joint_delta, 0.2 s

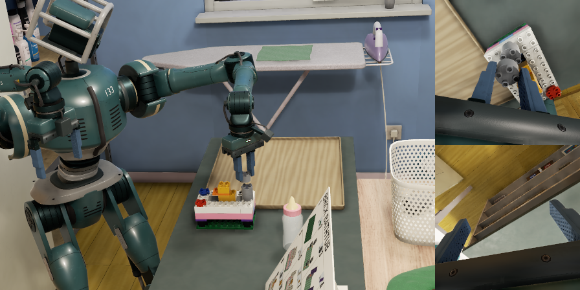R joints -31 139 51 93 130 -94 18, 433 -250 325, 1 0 -100, -35 94 -1, 110. L joints 105 45 -102 90 -79 89 44, 506 241 146, 0 1 -100, -1 -100 -1, 31. Torso joints 367. Base. Camera 1776 -779 945, -74 54 -40, 62 78 -7

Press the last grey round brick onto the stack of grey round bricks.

L496498499501497494501487 B500500500
